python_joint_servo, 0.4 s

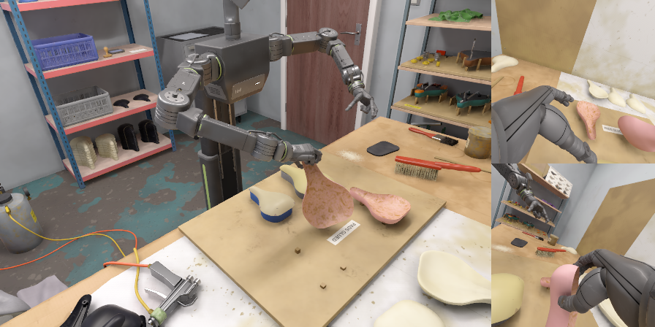R joints 84 59 -106 94 -23 27 113, 541 -163 263, 3 49 -87, 58 70 41, 35, tips 13 14 104, 19 61 105, 6 63 105, -8 35 48, -18 35 43. L joints 93 77 -112 116 66 -13 92, 520 218 308, 14 -82 -55, -96 -24 12, 81, tips 13 11 103, 20 -89 104, 5 -90 105, -8 -34 56, -18 -33 50. Torso joints 891. Base. Camera 1063 -960 831, -62 60 -51, 72 69 -6
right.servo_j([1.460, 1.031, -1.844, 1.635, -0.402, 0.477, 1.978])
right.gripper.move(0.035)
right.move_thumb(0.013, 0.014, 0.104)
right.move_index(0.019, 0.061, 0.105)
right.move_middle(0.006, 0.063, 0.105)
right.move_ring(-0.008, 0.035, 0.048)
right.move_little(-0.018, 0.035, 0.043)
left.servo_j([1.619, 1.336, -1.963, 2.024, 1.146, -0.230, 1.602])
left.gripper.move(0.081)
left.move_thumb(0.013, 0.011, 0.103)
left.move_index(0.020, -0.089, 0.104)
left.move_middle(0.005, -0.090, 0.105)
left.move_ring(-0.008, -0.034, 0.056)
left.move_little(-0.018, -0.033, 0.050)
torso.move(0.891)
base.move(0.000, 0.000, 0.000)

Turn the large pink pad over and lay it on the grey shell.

right.servo_j([1.411, 1.038, -1.730, 1.965, -0.132, 0.062, 2.252])
right.gripper.move(0.020)
right.move_thumb(0.013, 0.026, 0.102)
right.move_index(0.020, 0.056, 0.104)
right.move_middle(0.005, 0.058, 0.103)
right.move_ring(-0.009, 0.036, 0.047)
left.servo_j([0.908, 1.208, -1.171, 2.151, 0.581, -0.121, 1.875])
left.move_thumb(0.013, 0.010, 0.103)
left.move_index(0.020, -0.089, 0.105)
left.move_middle(0.005, -0.089, 0.105)
left.move_ring(-0.008, -0.034, 0.055)
